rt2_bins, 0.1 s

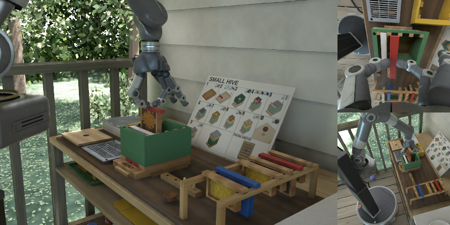R 476 -227 211, -1 0 -100, 81 -58 -1, 12, tips 0 -19 158, 30 115 164, 0 16 160, -30 115 165. Base. Camera -542 -611 445, 93 30 -23, 30 -95 0

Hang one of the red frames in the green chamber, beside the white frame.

0 128 128 116 128 128 128 255 128 128 128 128 128 128 128 128 128 128 128 128 128 128 128
